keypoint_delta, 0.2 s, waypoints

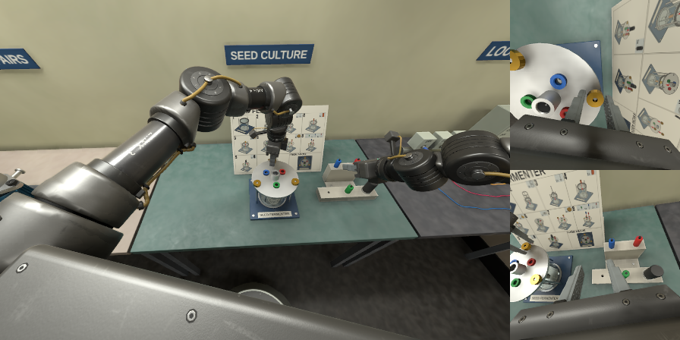R 339 440 391, -15 70 69, 98 0 21, 42. L 77 517 493, 0 100 0, 26 0 97, 34. Base. Camera 685, 0 76 65, 100 0 0

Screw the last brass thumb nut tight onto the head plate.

R500499500 L499500501478500491522500510 B500500500
